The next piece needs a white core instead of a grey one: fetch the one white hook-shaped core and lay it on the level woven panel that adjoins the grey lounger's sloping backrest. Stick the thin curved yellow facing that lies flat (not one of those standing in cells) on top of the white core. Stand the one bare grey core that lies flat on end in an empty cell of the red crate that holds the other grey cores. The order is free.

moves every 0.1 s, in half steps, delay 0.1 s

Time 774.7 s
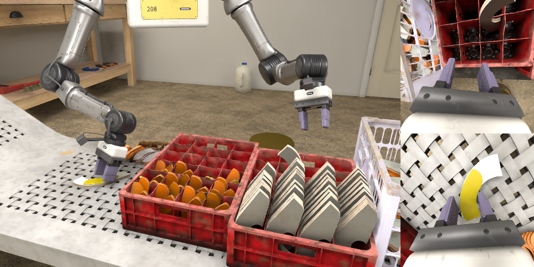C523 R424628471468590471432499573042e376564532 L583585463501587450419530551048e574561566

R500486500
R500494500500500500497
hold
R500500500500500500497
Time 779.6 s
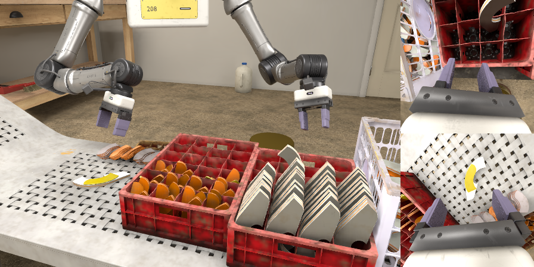C523 R431592477470591471432500573094e373561528 L582585463501587450419530551048e574561566

done
